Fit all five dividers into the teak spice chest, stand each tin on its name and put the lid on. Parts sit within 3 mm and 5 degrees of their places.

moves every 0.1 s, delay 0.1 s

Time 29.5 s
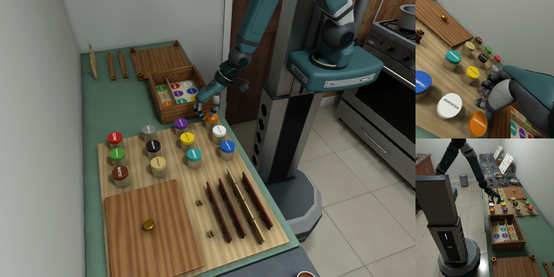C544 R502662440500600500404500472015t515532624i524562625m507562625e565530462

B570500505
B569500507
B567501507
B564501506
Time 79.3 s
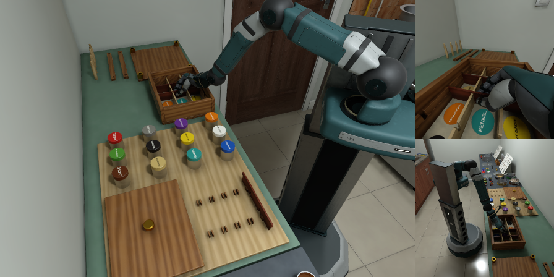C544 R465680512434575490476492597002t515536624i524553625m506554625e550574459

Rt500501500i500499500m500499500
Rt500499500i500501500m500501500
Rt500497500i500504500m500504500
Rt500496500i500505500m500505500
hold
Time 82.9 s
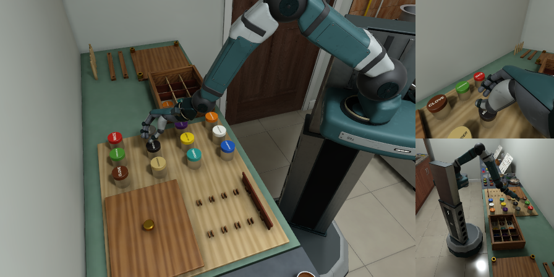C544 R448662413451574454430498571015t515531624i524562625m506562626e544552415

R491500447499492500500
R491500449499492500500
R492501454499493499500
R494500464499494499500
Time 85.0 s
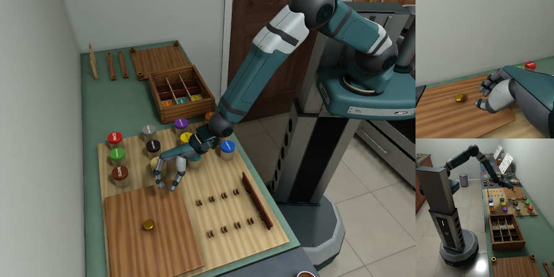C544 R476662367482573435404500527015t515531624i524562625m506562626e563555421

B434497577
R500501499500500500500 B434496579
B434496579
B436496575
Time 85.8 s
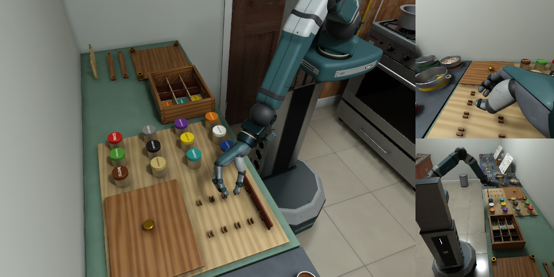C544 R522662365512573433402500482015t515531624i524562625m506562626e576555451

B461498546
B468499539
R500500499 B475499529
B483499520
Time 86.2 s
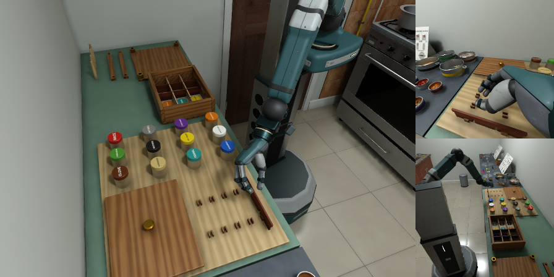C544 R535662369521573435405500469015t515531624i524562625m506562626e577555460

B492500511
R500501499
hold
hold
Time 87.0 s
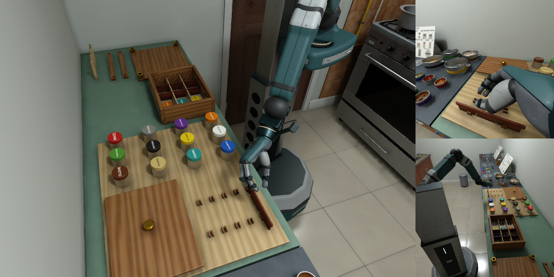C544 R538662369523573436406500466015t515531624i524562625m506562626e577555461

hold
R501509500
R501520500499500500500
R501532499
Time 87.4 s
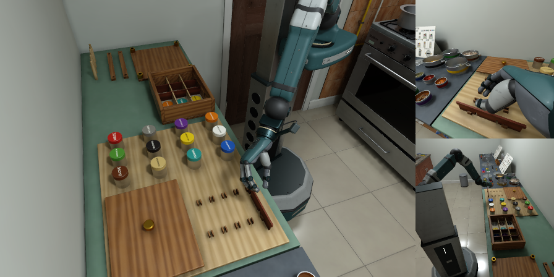C544 R538665369523573436406500466015t515531624i524562625m506562626e576558460

R501538500499501499500
R501532500
R501523501499500500500
R500512501
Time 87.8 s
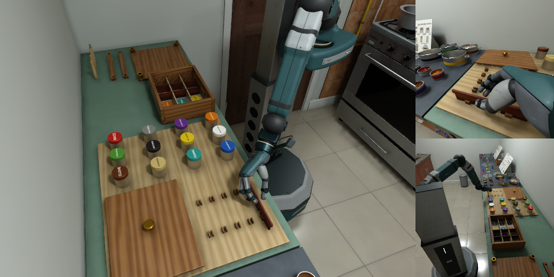C544 R539679369523572435406500467015t515531624i524562625m506562626e574569455

hold
hold
Rt500504501i500495500m500494500
hold
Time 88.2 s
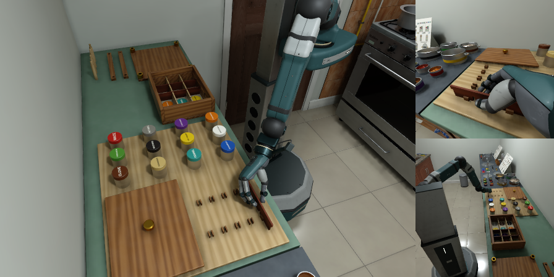C544 R539681369523572435406500467014t515532624i524561626m506561626e574570455

Rt500505500i500494500m500494500
Rt500506500i500494500m500494500
Rt500506500i500494500m500494500
Rt500504499m500499499
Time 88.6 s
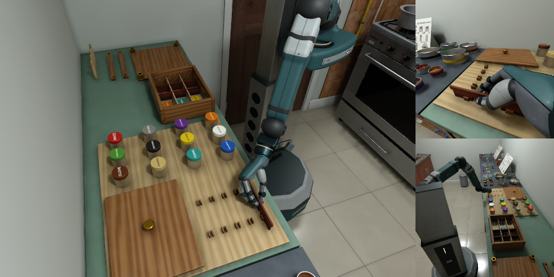C544 R538681369523572434406500467002t515537625i524554626m506554627e574570455

Rt501505498i499498499m500497498
hold
R500499500
R500491500
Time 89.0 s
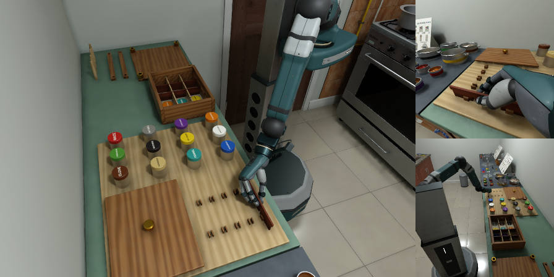C544 R538681369523572435406500467002t515537625i524554626m506554626e574570455

R500481500
R500469500
R499460501
R494457508500501500500
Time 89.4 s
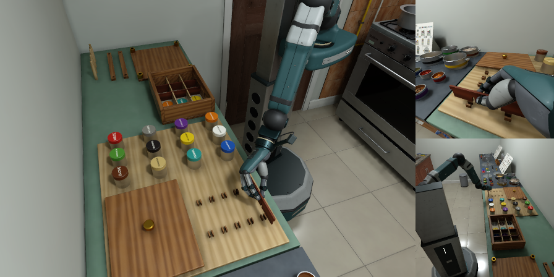C544 R538668369523572434406500467002t515537625i524554626m506554626e576560459

R488461516500503500500
R478476527500506500500
R469492536500508500500
R467500540500509500500
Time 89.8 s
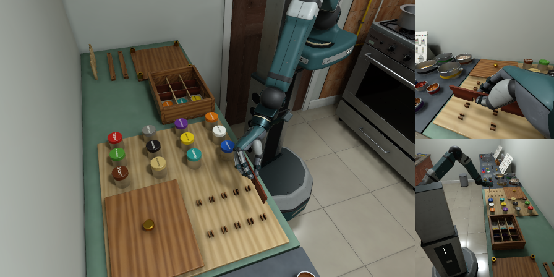C544 R529657381517572433403500475002t515537625i524554626m506554626e574549467

R466500541500509500500
R466500541501509500500
R465500541501509500500
R465500541500510500500
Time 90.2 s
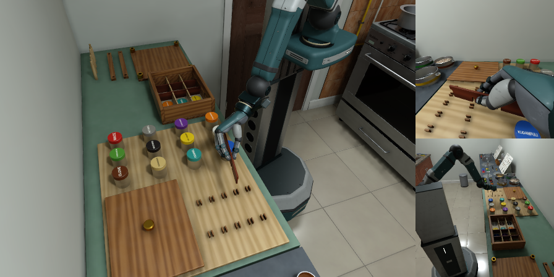C544 R514657398508572431401500488002t515537625i524554626m506554626e568546475

R465500542500510500500
R465500542500510500500
R465500542500510500500
R465500542500510500500
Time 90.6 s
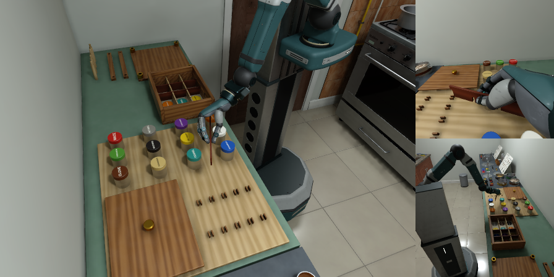C544 R498657416498572430400500504002t515537625i524554626m506554626e561545482

R465500543501510500500
R465500543501510500500
R465500542500510500500
R465500542500510501500
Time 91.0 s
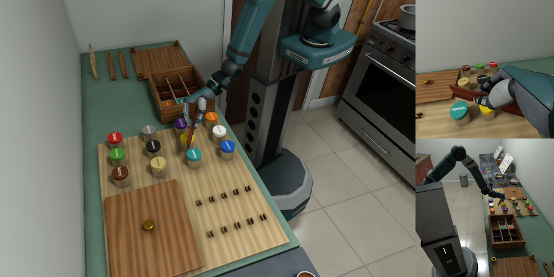C544 R485657432489572431401500517002t515537625i524554626m506554626e557545488

R466500542500509501500
R467500541501509500500
R469500538501508500500
R476500529500506500500
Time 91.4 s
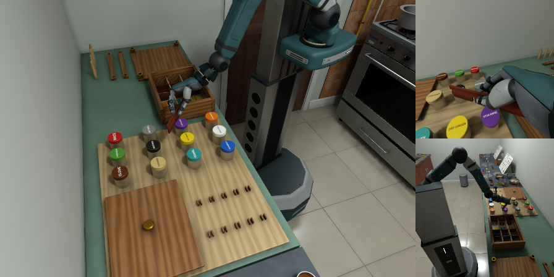C544 R470657449479572434405500530002t515537625i524554626m506554626e551546496

R485500520500504500500
R492499511
R497500505500501500500
hold
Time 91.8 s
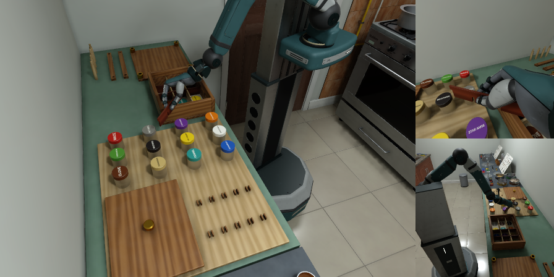C544 R464657456476572435406500535002t515537625i524554626m506554626e548548500

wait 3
R500499500
hold
hold
R500500501
hold
hold
B502500497
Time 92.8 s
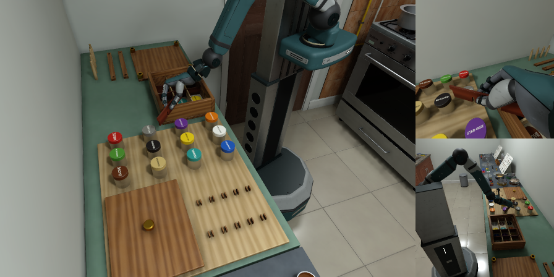C544 R464657457476572435406500535002t515537625i524554626m506554626e548548500

Rt499504499m500498499 B508500490
B517500480
B526499469
B535499459
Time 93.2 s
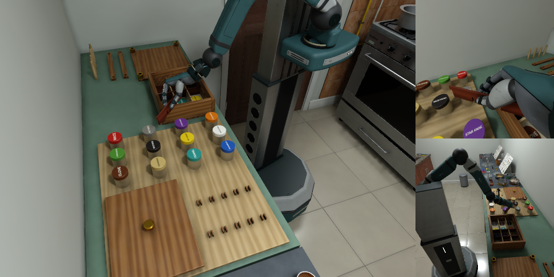C544 R463657458473572436408500539002t514537625i524554626m507554626e550548498

R500500500 B542498451
R500500500 B549497443
B555497436
R500499500 B560496432
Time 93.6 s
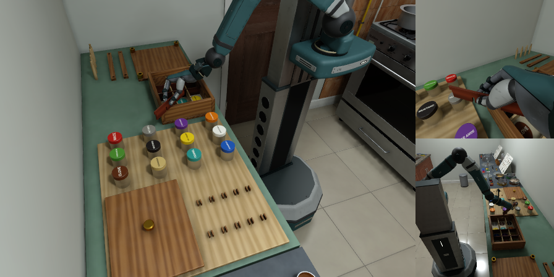C544 R463657466463572442416500554002t514537625i524554626m507554626e555548490

B564496426
B566495424
R500501500500500500500 B567495422
Rt501504499 B567495424
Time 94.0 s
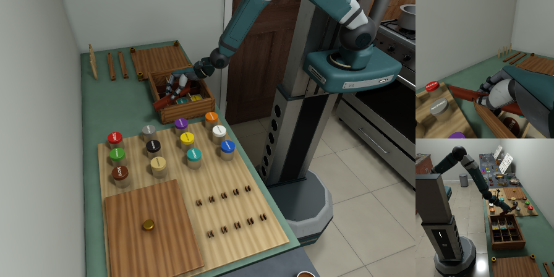C544 R464657476450572452430500572002t514537625i524554626m507554626e560547477

B566495425
B563496428
B559496432
B554496437
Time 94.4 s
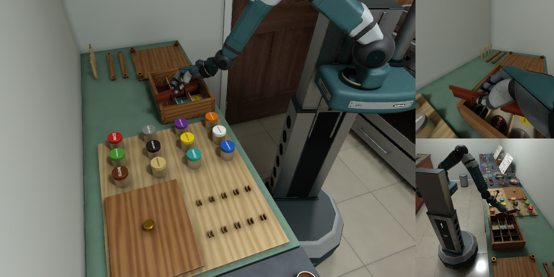C544 R468657483441572464448500586002t515537625i524554626m507554626e562548464

B549497444
B542498453
B534498462
R500500501 B526499470
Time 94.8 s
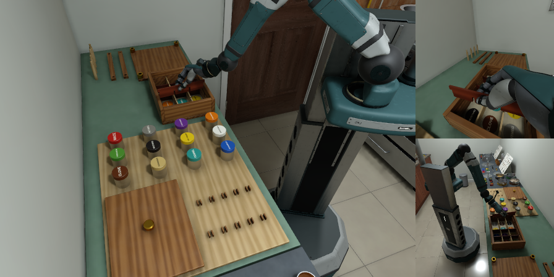C544 R472657489436572475463500593002t515537625i524554626m507554626e561548455

B517499481
B508499490
R500500500
hold
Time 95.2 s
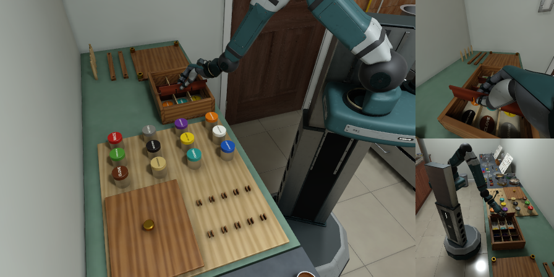C544 R473657490434572478468500595002t515537625i524554626m507554626e560548453

hold
hold
R498503505 B500500500
R497508511501500500500
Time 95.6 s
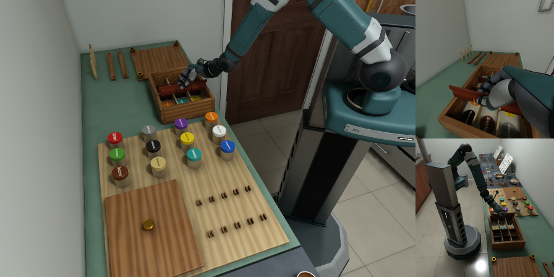C544 R473657490434572478468500595002t515537625i524554626m507554626e560548453

R496516513502500499500
R496522513
R498520508501501500500
R500515503
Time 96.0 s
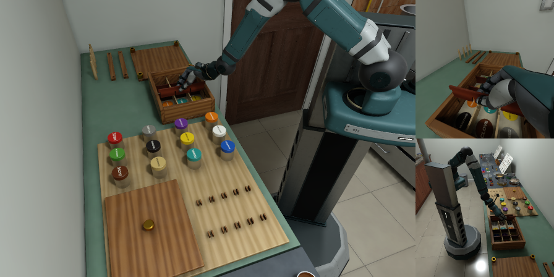C544 R471665496435573479468499595002t515537625i524554626m507554626e557555457

R501508500
R501502500
hold
hold
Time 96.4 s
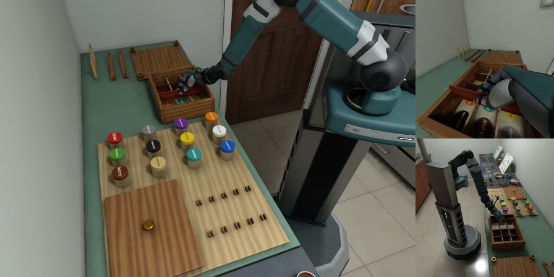C544 R471668496435573480469498595002t515537625i524554626m507554626e556557457

R500500500
R500502500
R500504500
R500506500
R500509500
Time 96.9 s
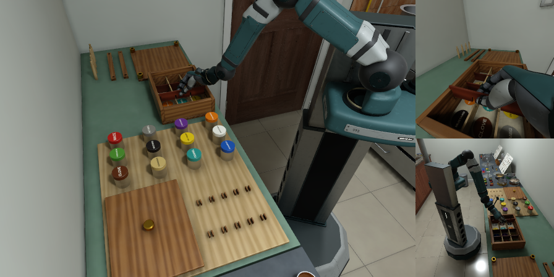C544 R471669496435573480469498595002t515537625i524554626m507554626e555558458

R500511500
R500511500
R500511500
R500508501
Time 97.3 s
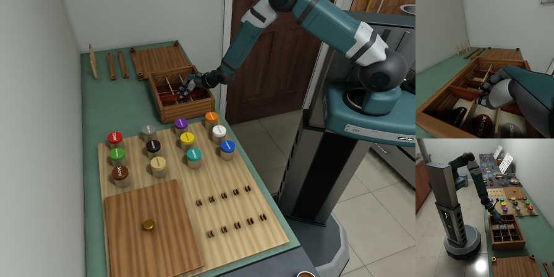C544 R471674496435573480469498595002t515537625i524554626m507554626e554562459

R500506501
R500504501
hold
R501501499
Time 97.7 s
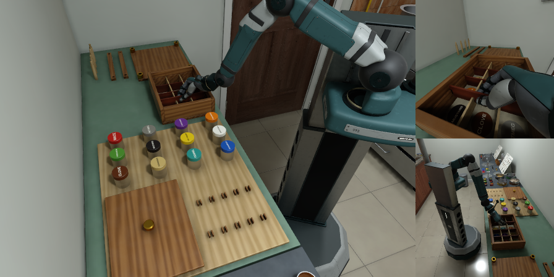C544 R471677496435573480469498595002t515537625i524554626m507554626e553564459

R501502498
R500502499
R500501501
R500501501
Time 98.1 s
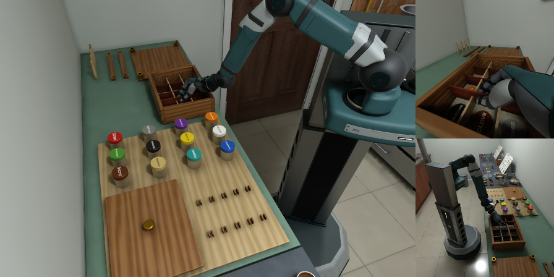C544 R471677496435573480469498595002t515537625i524554626m507554626e553564459

R500502500
hold
hold
hold
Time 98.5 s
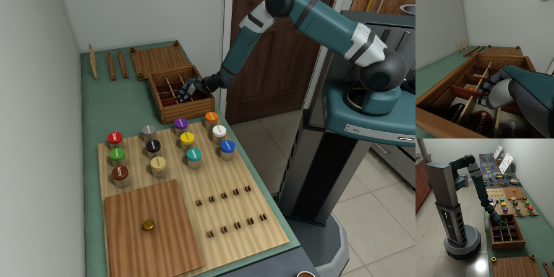C544 R471678496435573480469498595002t515537625i524554626m507554626e553565459

R500502499
R500504499
R500505500500500500500t501505498
R500504500
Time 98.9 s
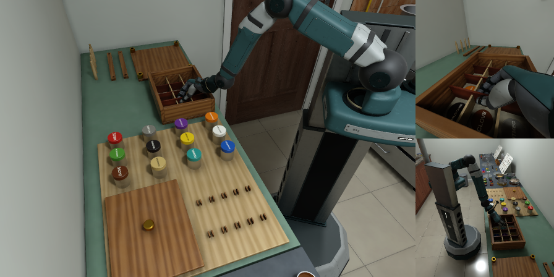C544 R471679496435573480469498595002t515537625i524554626m507554626e552566460

R501502500
R500501500t501503499
R500501500t500501500i500499500m500499500
Rt500499500i500501500m500501500
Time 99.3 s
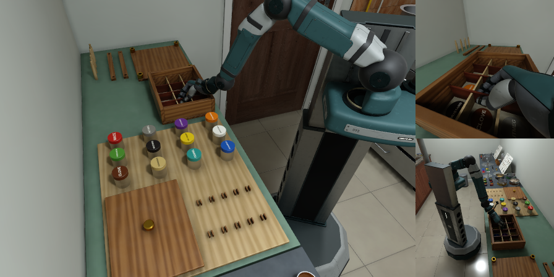C544 R471680496435573480469498595002t515537624i524554626m507554626e552567460

Rt500497500i500503500m500504500
Rt500495500i500505500m500506500
Rt500494500i500507500m500507500
Rt500497500
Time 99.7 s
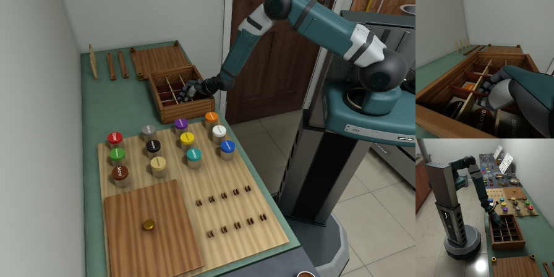C544 R471680496435573480469498595010t515533624i524558626m507559626e552567460

hold
hold
Rt500501500
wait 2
R500491500
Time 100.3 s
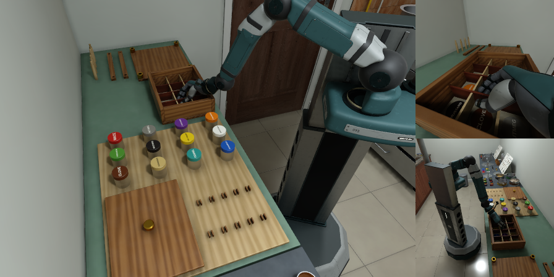C544 R471680496435573480469498595015t515532624i524562626m507562626e552567460

R500480500
R501469500
R501464499
R500469499
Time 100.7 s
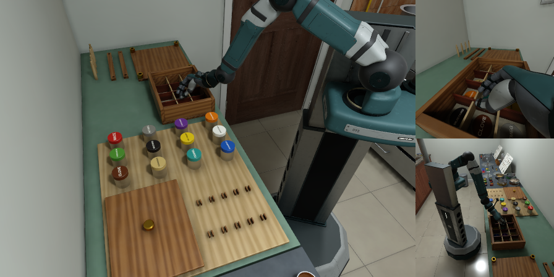C544 R471668496435573480469498595015t515532624i524562626m507562626e556557457

R499478500
R499489500
hold
hold
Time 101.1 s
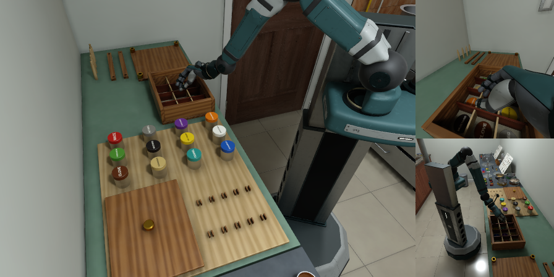C544 R471662496435573480469498595015t515532624i524562626m507562626e558553456

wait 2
B500500499
B497500491
B492500475
R501499502 B488500458
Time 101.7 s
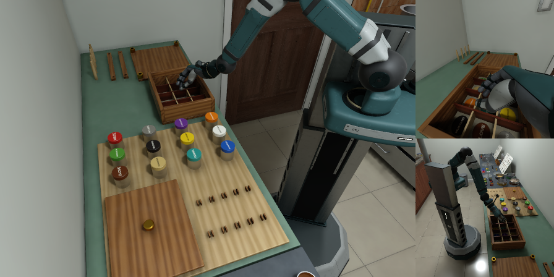C544 R473662502434573482472498596015t515532624i524562626m507562626e559553460

B484501445
B481501437
R500500500 B480501434
B481501437
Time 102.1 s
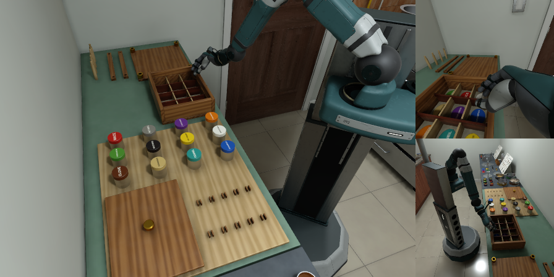C544 R491662536432573494489498599015t515532624i524562626m507562626e567553478

B484501445
B488501458
B492500474
R500500499 B498500491
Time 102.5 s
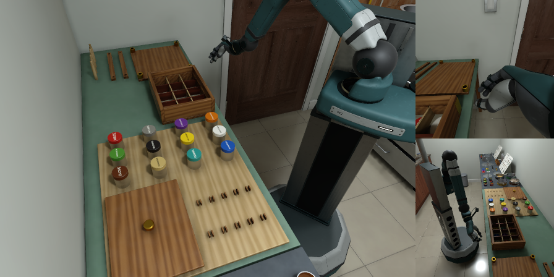C544 R507662558432573503503498600015t515532624i524562626m507562626e575553491

R499500499 B510500500
R499500498 B520500502
B521500501
B512500502
